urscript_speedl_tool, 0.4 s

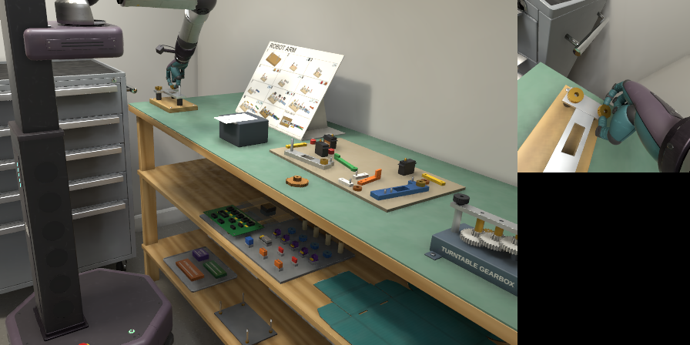R -333 393 1957, 0 100 0, -52 0 85, 12, tips 15 28 107, 19 65 108, 7 45 63, -10 42 56, -22 42 51. Base. Camera 1301, 1 36 93, 100 -4 0

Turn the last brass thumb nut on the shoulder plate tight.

speedl(in_tool([-0.001, -0.001, 0.001, 0.00, 0.00, 0.23]), a=5)
rq_move(255)
set_thumb([0.000, 0.000, 0.000])
set_index([0.000, 0.000, 0.000])
set_middle([0.000, 0.000, 0.000])
set_ring([0.000, 0.000, 0.000])
set_little([0.000, 0.000, 0.000])
set_base([0.000, 0.000, 0.000])
